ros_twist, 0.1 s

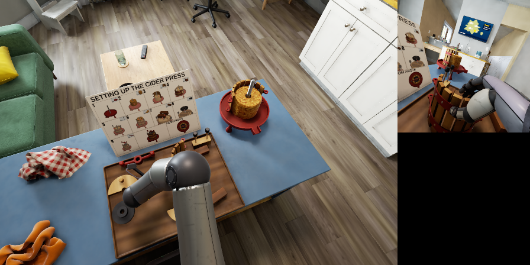R 489 -202 126, 53 -33 -78, -9 -94 33, 32, tips 12 17 104, 17 62 106, 3 61 106, -11 62 102. Base. Camera 203 -192 850, 46 -18 -87, -37 -93 0

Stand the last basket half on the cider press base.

twist: {linear: {x: 0.000, y: 0.000, z: 0.000}, angular: {x: 0.00, y: 0.00, z: 0.00}}
gripper: {position: 0.032}
thumb: {thumb_x: 0.000, thumb_y: 0.000, thumb_z: 0.000}
index: {index_x: 0.000, index_y: 0.000, index_z: 0.000}
middle: {middle_x: 0.000, middle_y: 0.000, middle_z: 0.000}
ring: {ring_x: 0.000, ring_y: 0.000, ring_z: 0.000}
cmd_vel: {linear: {x: 0.000, y: 0.000}, angular: {z: 0.00}}
